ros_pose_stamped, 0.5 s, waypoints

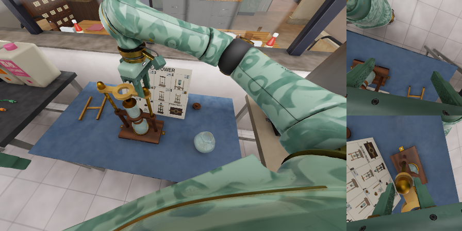R 465 -25 344, 1 0 -100, -79 62 -1, 38. L 318 324 373, 1 1 -100, 39 92 1, 110. Base. Camera 136 -23 636, 53 -18 -83, -33 -95 0
right_pose: {position: {x: 0.4653, y: -0.0255, z: 0.3435}, orientation: {x: -0.437, y: 0.900, z: -0.003, w: 0.003}}
right_gripper: {position: 0.0378}
left_pose: {position: {x: 0.3175, y: 0.3236, z: 0.3730}, orientation: {x: 0.199, y: 0.980, z: 0.004, w: 0.005}}
left_gripper: {position: 0.1099}
base: {forward: 0.0000, left: 0.0000, turn_left: 0.000}

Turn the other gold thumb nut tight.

right_pose: {position: {x: 0.4656, y: -0.0254, z: 0.3429}, orientation: {x: -0.475, y: 0.880, z: -0.005, w: 0.002}}
right_gripper: {position: 0.0108}
left_pose: {position: {x: 0.3175, y: 0.3236, z: 0.3729}, orientation: {x: 0.199, y: 0.980, z: 0.003, w: 0.005}}
left_gripper: {position: 0.1100}
